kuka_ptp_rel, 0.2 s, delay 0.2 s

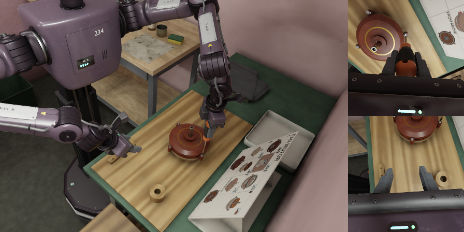R joints 112 55 -124 121 -31 20 71, 419 -55 211, -1 67 -74, 100 0 -1, 52. L joints 116 26 -122 81 -74 25 18, 566 180 234, 0 0 -100, 83 -55 0, 33. Torso joints 813. Base. Camera 865 -371 924, -45 53 -72, 70 71 8

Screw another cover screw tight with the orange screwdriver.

L: PTP_REL {A1 0.14, A2 -0.13, A3 -0.28, A4 -0.16, A5 0.18, A6 0.22, A7 22.57}
L: GRIP(23.0)
